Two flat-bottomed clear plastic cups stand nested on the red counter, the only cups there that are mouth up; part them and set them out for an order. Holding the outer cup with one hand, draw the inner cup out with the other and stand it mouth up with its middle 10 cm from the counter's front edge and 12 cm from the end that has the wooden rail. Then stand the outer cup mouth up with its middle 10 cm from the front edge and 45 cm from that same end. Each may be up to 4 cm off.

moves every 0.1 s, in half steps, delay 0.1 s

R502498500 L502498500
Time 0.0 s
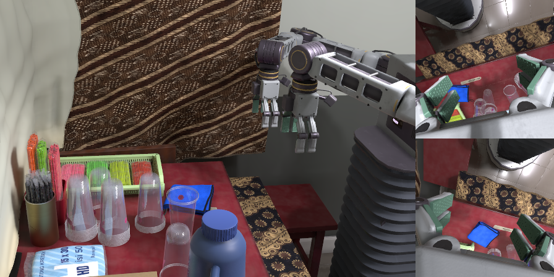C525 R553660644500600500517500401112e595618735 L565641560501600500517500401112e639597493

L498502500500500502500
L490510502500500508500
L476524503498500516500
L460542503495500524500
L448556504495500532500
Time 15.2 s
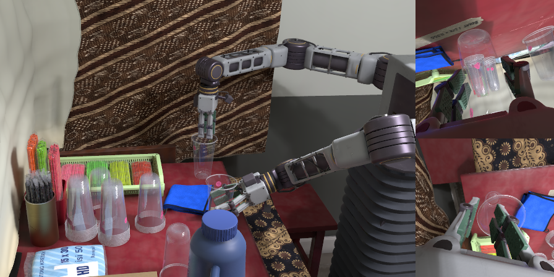C525 R506684667500600500479500402035e589627727 L517704577411542484517500401070e611616519

R506470498500500500540
R518444501500500500540 L502500498
R532420503500500500522 L502504498
R546412505 L504510498e494504512
R550420506 L504512498e491500518
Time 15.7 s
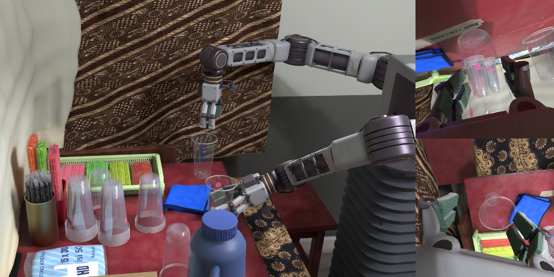C525 R510671668500600500479500402100e590624729 L517705576411542484517500401070e611617519

R540442505 L502512498e491498518
R526462503 L502512500e491500518
R512482500 L502512500e494500514
L502510498500500498518e494502514
hold
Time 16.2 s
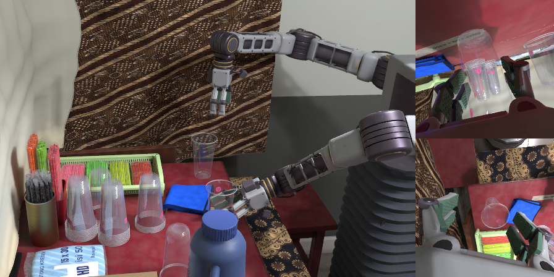C525 R517661669500600500479500402100e594620734 L517709576411542484517500401070e609616522

hold
hold
hold
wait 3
R504496496 L502498496
hold
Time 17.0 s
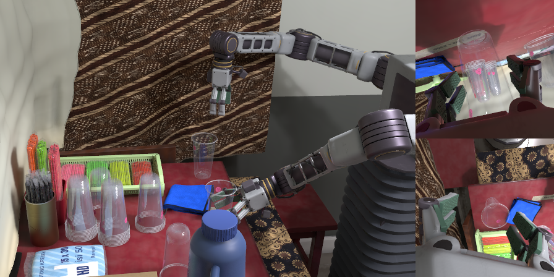C525 R517661669500600500479500402100e594620734 L517709576411543484517500401088e609615523

L504498496
R502496496
L502496498
hold
L506494500500500502520
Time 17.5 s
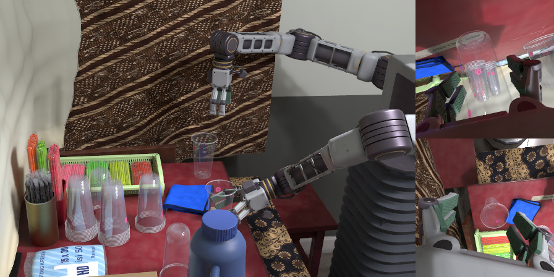C525 R517661669500600500479500402100e594620733 L517709576411543484517500401088e609615523

L516490500
L530484503
L546476505
L564468510e510472490
L576462510
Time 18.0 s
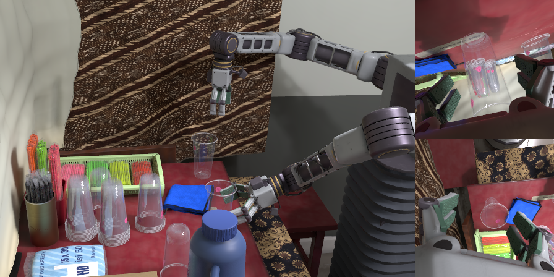C525 R517661669500600500479500402100e594620734 L524706577411542485517500401108e610613521

L578462512
L572466510
L556472508
L538480505
L522488503
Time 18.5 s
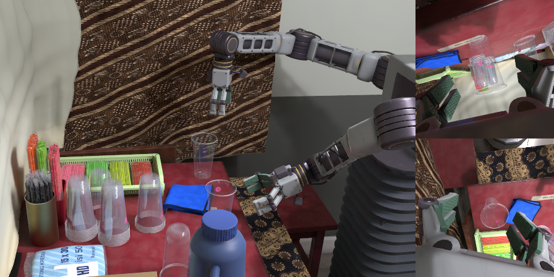C525 R517661669500600500479500402100e594620733 L541698580410542485517500401108e614606517

hold
hold
hold
hold
hold
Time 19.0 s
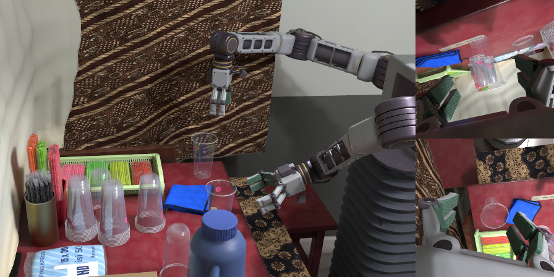C525 R517661669500600500479500402100e594620733 L543697580411542484517500401108e615605517

hold
hold
hold
hold
hold
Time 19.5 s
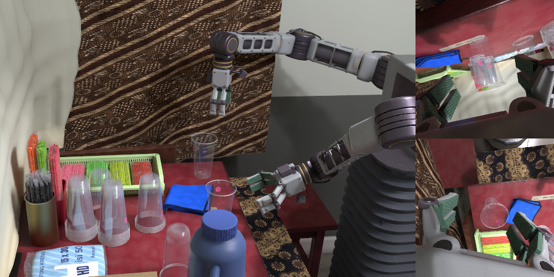C525 R517661669500600500479500402100e594620733 L543697580411542484517500401108e615605517

done
